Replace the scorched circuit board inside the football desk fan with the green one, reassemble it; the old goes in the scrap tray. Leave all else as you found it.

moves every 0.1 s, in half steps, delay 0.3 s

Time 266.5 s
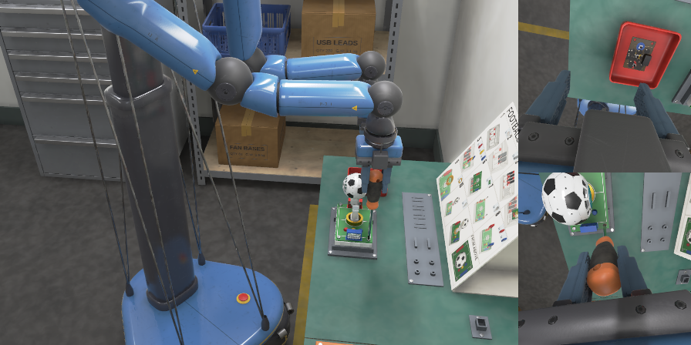C537 R557716512500600500600500494033e479649522 L566738593500600500483500401084e487681606

R515484518500414500500
R522484530500396500500
R526482537500394500500
R524482545500392500500
R518484551500392500500
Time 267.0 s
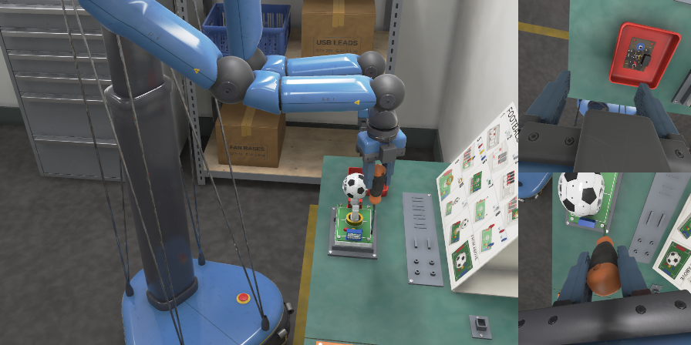C537 R559712513500600500594500533033e480648523 L566738593500600500483500401084e487681606

R513486552500394500500
R508486552500394500500
R505486550500392500500
R500490547499392502500
R492492540499394502500
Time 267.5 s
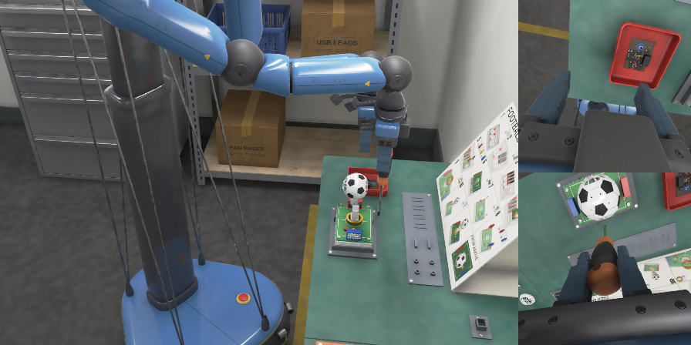C537 R565708526500600500520500598033e485641528 L567738593500600500483500401084e487681606

R488492535500394500500
R487496525500392500500
R489500519500392500500
R493504512500392500500
R498506508500392500500
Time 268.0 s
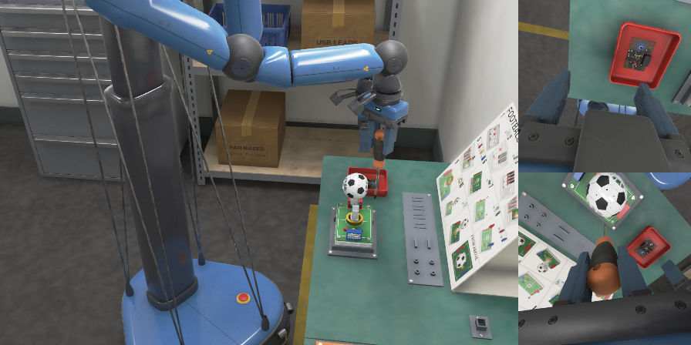C537 R564705537500600499434501575033e484642534 L566738593500600500483500401084e487681606

R500506504500394500500
R501504503500394500500
R501502503500392500500
R501500503500400500500
R499500502500438500500
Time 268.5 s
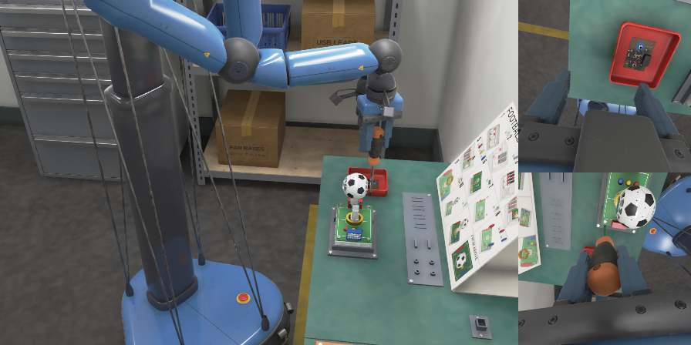C537 R562706541501600500402500481033e482644536 L566738593500600500483500401084e487681606

R498498499500478500500
hold
R500500500
hold
R500502500
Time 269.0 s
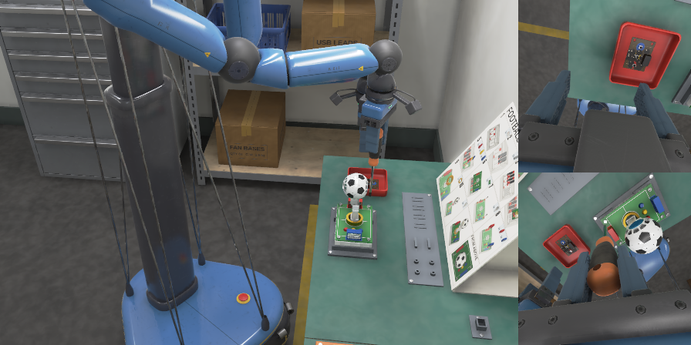C537 R563707542500600500444500417033e483644536 L566738593500600500483500401084e487681606

R500516500
R499530497
R499530497
R501524498500508500500
R500522500500550500500
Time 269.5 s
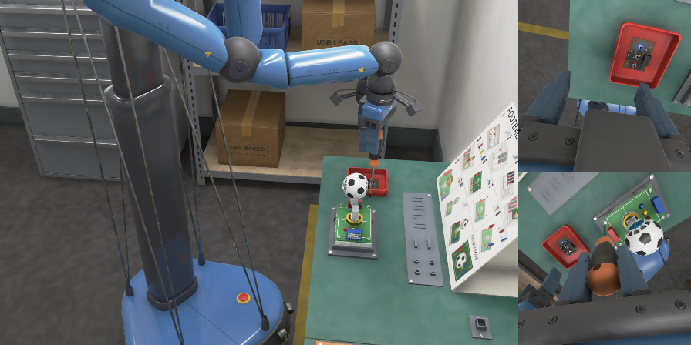C537 R563709542500600500444500417033e483644536 L566738593500600500483500401084e487681606

R498520499500594500500
R498512499500612500500
R498510499500616500500
R498510499500618500500
R498510499500618500500
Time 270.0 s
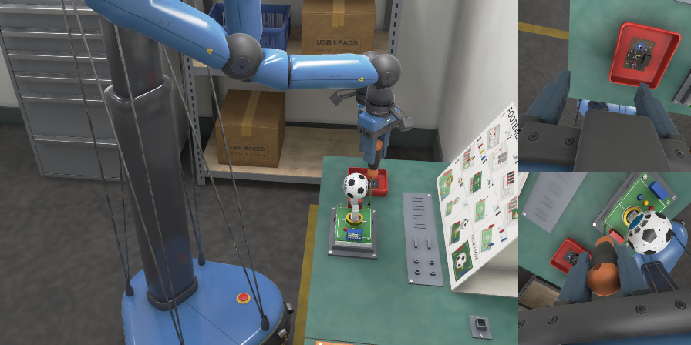C537 R563715541500600500424500435033e484642536 L566738593500600500483500401084e487681606

R497510501500616500500
R497510501498616499500
R497510501498618499500
R497510501501618498500
R498510499501616498500
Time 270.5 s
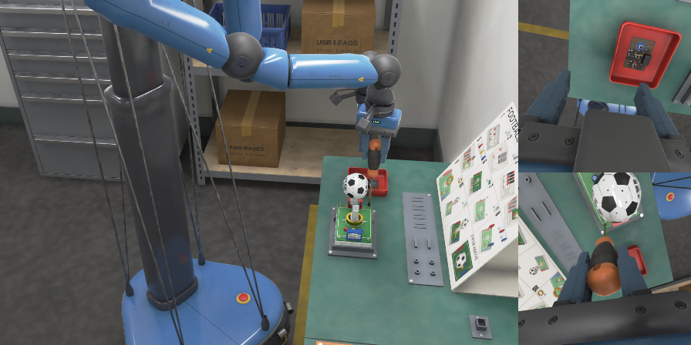C537 R562715541500600500408500539033e484642536 L566738593500600500483500401084e487681606

R500510500500618500500
R500510500500618500500
R499510502498618499500
R499510502498618499500
R500510500499616497500
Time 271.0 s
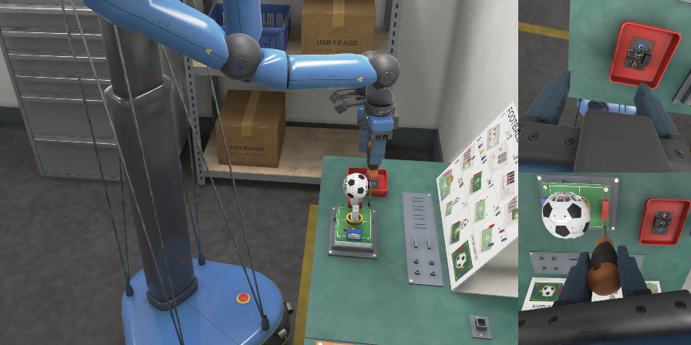C537 R562715542500600500506500600033e484642536 L566738593500600500483500401084e487681606

R500510500501616498500
R500510500501618498500
R500512500500618500500
R500512500500616500500
R500512500498616499500
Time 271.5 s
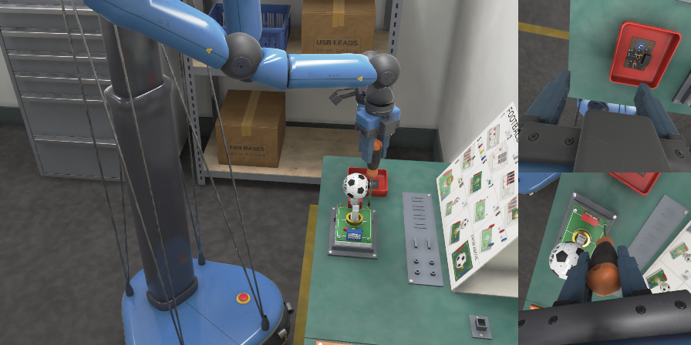C537 R562715542500600499588500548033e484642536 L566738593500600500483500401084e487681606

R500512500498608499500
R499512497500568500500
R499512497501524498500
hold
hold
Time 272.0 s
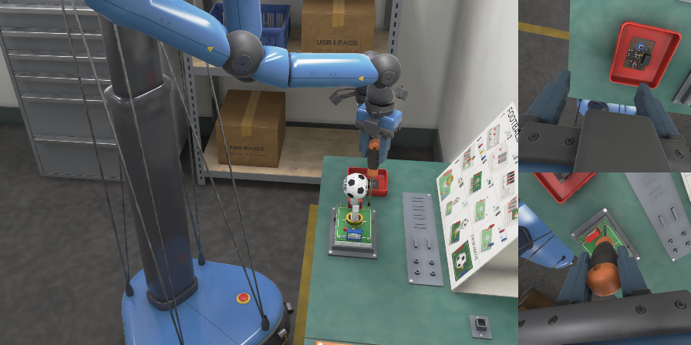C537 R563715542500600499576500435033e485641536 L566738593500600500483500401084e487681606

R500500500498490499500
R500492500498476499500
R500490500500448500500
R498494499500418500500
R496498500500398500500
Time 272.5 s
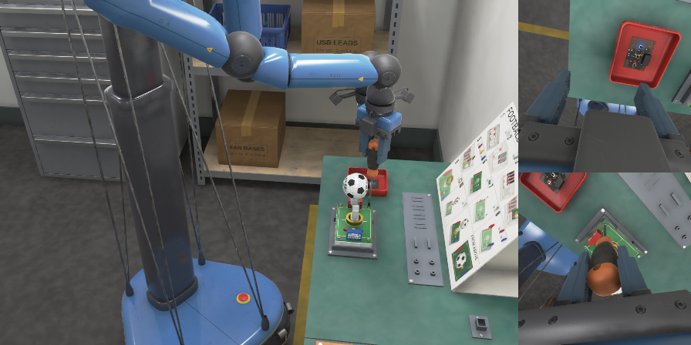C537 R563715542500600500571500429033e484642536 L566738593500600500483500401084e487681606

R496498502500388500500
R497498501500384500500
R498500499500382500500
R498500499501384503500
R500498500499384502500
